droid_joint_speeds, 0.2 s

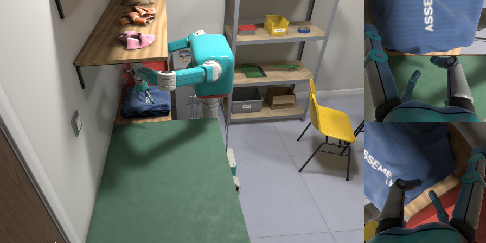R joints 65 29 -45 75 77 -89 139, 537 -93 119, 0 33 -94, 1 -94 -33, 24, tips 0 -19 123, 95 0 110, 0 18 123, -91 0 113. L joints 92 62 -86 104 -74 71 -76, 457 198 181, 0 -18 -98, -70 -70 13, 33, tips 0 23 123, 96 0 108, 0 -23 123, -93 0 111. Torso joints 477. Base. Camera 230 1699 1112, -1 -80 -61, -100 4 -4

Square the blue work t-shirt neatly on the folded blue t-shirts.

[0.20, 0.03, -0.06, 0.11, 0.02, -0.27, -0.18, 0.77, 0.000, 0.000, 0.000, 0.000, 0.000, 0.000, 0.000, 0.000, 0.000, -0.006, 0.000, -0.004, 0.00, 0.00, 0.00, 0.00, 0.00, 0.00, 0.00, 0.74, 0.000, 0.000, 0.000, 0.000, 0.000, 0.000, 0.000, 0.000, 0.000, 0.000, 0.000, 0.000, 0.000, 0.000, 0.000, 0.00]
